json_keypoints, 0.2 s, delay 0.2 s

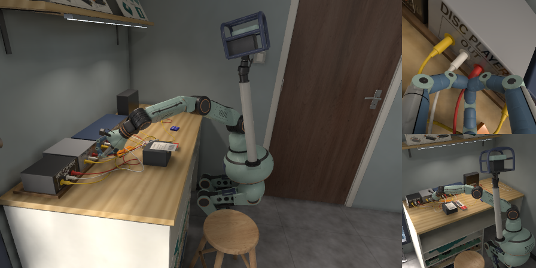R 638 535 43, 71 16 -69, 27 -96 6, 0, tips 0 -9 134, 4 3 131, -8 6 135. Base. Camera 155 1435 569, 4 -92 -39, -99 -8 7
{"arm": {"points": [553.2, 515.8, 125.7, 635.5, 544.6, 42.8, 641.0, 525.2, 43.9], "thumb": [0.0, -9.0, 134.0], "index": [4.4, 2.8, 131.1], "middle": [-7.7, 6.4, 134.8]}, "base": [0.0, 0.0, 0.000]}

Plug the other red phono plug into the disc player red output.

{"arm": {"points": [553.2, 515.8, 125.8, 631.1, 560.4, 41.8, 645.4, 509.4, 44.9], "thumb": [0.0, -26.2, 132.8], "index": [20.0, 11.8, 132.5], "middle": [-21.8, 12.3, 132.2]}, "base": [0.1, 0.0, 0.000]}
